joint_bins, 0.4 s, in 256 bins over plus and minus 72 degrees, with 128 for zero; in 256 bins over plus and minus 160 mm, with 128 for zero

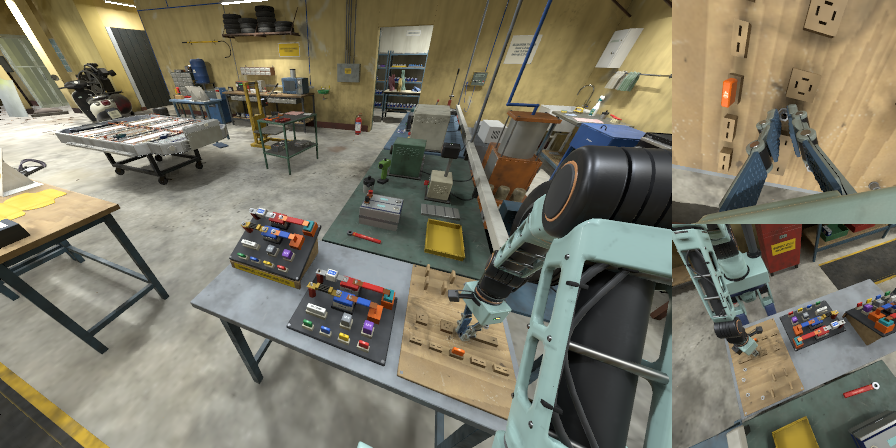R joints 1 36 -8 113 9 32 -136, 475 -60 26, 0 0 -100, 86 51 0, 12. Torso joints 400. Base. Camera 1 168 691, 75 30 -59, 37 -93 0

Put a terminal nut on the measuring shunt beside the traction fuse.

123 121 124 128 128 136 126 0 128 128 128 128
